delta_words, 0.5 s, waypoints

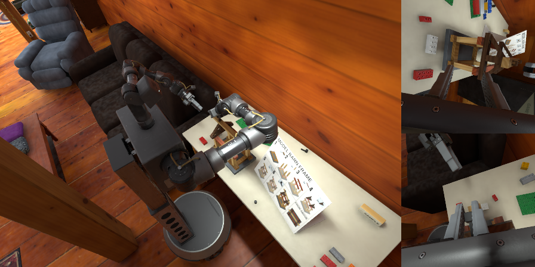R -114 1022 970, -37 73 57, 86 5 50, 13. L -217 1104 1094, 63 57 -52, 28 -80 -54, 49. Base. Camera 2105, -15 77 62, 98 19 0

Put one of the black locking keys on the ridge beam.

R left 9 down 25 away 22 tipaway 3 ccw 4 tipright 1 close 13 L right 0 B500500500
